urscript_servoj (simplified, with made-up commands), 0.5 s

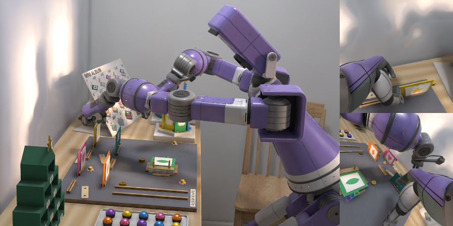R joints 132 54 -85 127 73 -73 52, 481 -104 172, 0 0 -100, 91 42 0, 96, tips 15 -12 123, 23 102 125, 6 107 125, -10 40 66. L joints 120 -5 -81 34 68 -54 59, 738 -105 111, 0 -42 -91, -99 -13 6, 16, tips 17 -25 107, 17 -68 108, 6 -43 74, -10 -40 66. Torso joints 328. Base. Camera 365 1854 763, 4 -96 -28, -100 -5 6
right: servoj([2.3014, 0.9414, -1.4760, 2.2177, 1.2823, -1.2717, 0.9031])
right: rq_move(0)
right: set_thumb([0.015, -0.012, 0.123])
right: set_index([0.023, 0.102, 0.125])
right: set_middle([0.006, 0.107, 0.125])
right: set_ring([-0.010, 0.040, 0.066])
left: servoj([2.0933, -0.0931, -1.4176, 0.5949, 1.1907, -0.9380, 1.0373])
left: rq_move(214)
left: set_thumb([0.017, -0.025, 0.107])
left: set_index([0.017, -0.068, 0.108])
left: set_middle([0.006, -0.043, 0.074])
left: set_ring([-0.010, -0.040, 0.066])
set_torso([0.328])
set_base([0.000, 0.000, 0.0000])

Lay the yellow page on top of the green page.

right: set_index([0.023, 0.106, 0.124])
left: servoj([2.0482, -0.0815, -1.4271, 0.6146, 1.1588, -0.9039, 1.0575])
left: rq_move(235)
left: set_thumb([0.018, -0.030, 0.107])
left: set_index([0.018, -0.062, 0.108])
left: set_middle([0.006, -0.044, 0.074])
